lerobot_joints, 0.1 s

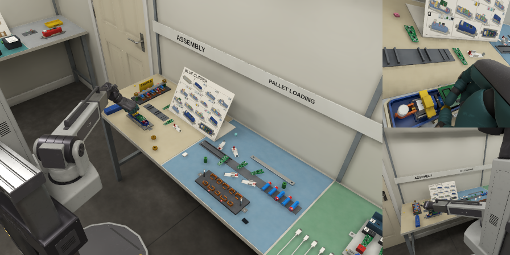R joints -31 80 122 -38 -74 103, 656 238 882, 15 10 -98, 50 -87 -1, 0, tips 17 37 104, 19 57 104, 6 34 81, -8 30 73, -18 32 66. Torso joints 682. Base. Camera -373 -975 2065, 61 45 -65, 59 -81 -1
{"j1.pos": -31.0, "j2.pos": 80.0, "j3.pos": 122.0, "j4.pos": -38.3, "j5.pos": -74.4, "j6.pos": 103.4, "grip.pos": 0, "thumb_x.pos": 17.4, "thumb_y.pos": 37.0, "thumb_z.pos": 104.0, "index_x.pos": 19.0, "index_y.pos": 57.1, "index_z.pos": 103.6, "middle_x.pos": 6.3, "middle_y.pos": 34.1, "middle_z.pos": 81.3, "ring_x.pos": -8.3, "ring_y.pos": 30.3, "ring_z.pos": 73.4, "little_x.pos": -17.7, "little_y.pos": 31.7, "little_z.pos": 65.9, "t1.pos": 682.0, "forward.pos": 0.0, "left.pos": 0.0, "turn_left.pos": 0.0}

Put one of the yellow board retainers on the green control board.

{"j1.pos": -28.5, "j2.pos": 78.8, "j3.pos": 109.0, "j4.pos": -38.8, "j5.pos": -70.2, "j6.pos": 100.4, "grip.pos": 0, "thumb_x.pos": 17.2, "thumb_y.pos": 37.9, "thumb_z.pos": 103.2, "index_x.pos": 19.2, "index_y.pos": 55.4, "index_z.pos": 102.7, "middle_x.pos": 6.3, "middle_y.pos": 34.0, "middle_z.pos": 81.1, "ring_x.pos": -8.4, "ring_y.pos": 30.1, "ring_z.pos": 72.8, "little_x.pos": -17.1, "little_y.pos": 31.9, "little_z.pos": 66.4, "t1.pos": 682.0, "forward.pos": -0.1, "left.pos": 0.2, "turn_left.pos": 0.0}
